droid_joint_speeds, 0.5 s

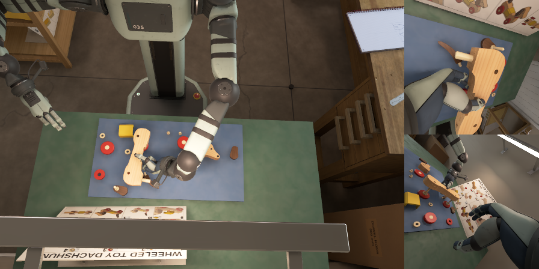R joints 151 106 41 129 51 -6 -99, 420 -287 187, 26 22 -94, 72 60 34, 62, tips 13 2 104, 20 77 105, 5 76 105, -9 34 55. L joints 80 9 85 43 64 -47 6, 515 -39 84, -48 -88 -6, -16 2 99, 28, tips 13 -17 104, 20 -58 106, 6 -57 105, -8 -36 47. Torso joints 791. Base. Camera 755 123 1065, -32 6 -95, -1 100 6

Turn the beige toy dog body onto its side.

[0.00, 0.00, 0.00, 0.00, 0.00, 0.00, 0.00, 0.23, 0.000, 0.000, 0.000, 0.000, 0.000, 0.000, 0.000, 0.000, 0.000, 0.000, 0.000, 0.000, 0.02, 0.01, 0.02, 0.04, 0.01, 0.02, 0.00, 0.84, 0.003, 0.002, 0.001, 0.000, 0.000, 0.000, 0.000, 0.000, 0.000, 0.000, 0.000, 0.000, 0.000, 0.000, 0.000, 0.000]
